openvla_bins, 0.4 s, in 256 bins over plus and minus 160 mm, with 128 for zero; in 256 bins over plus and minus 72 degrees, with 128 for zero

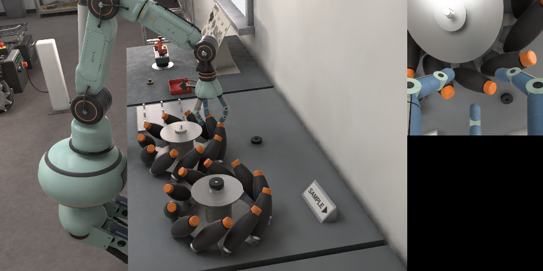R 22 -62 1561, 5 87 50, 72 -38 59, 67, tips 0 -42 146, 36 20 146, -36 21 146. Base. Camera 895, -7 -86 -51

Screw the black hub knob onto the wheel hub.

197 135 153 127 107 116 121 128 128 128 128 128 128 128 128 128 128 128 128
